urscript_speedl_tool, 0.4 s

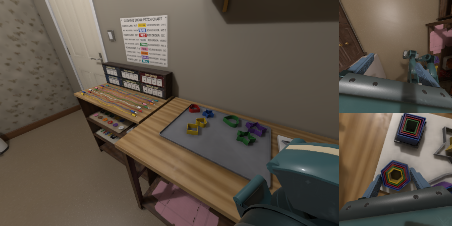R 630 432 225, -39 92 2, 4 -1 100, 74. L -529 177 -62, 0 100 0, 85 0 53, 110. Base. Head -32 33. Camera 473, 0 55 84, 100 0 0

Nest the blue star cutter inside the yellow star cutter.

speedl(in_tool([0.022, 0.005, -0.045, 0.00, 0.00, 0.00]), a=5) # right
rq_move(84) # right
speedl(in_tool([0.000, 0.000, 0.000, 0.00, 0.00, 0.00]), a=5) # left
rq_move(0) # left
set_base([0.000, 0.000, 0.000])
set_head([0.00, 0.00])
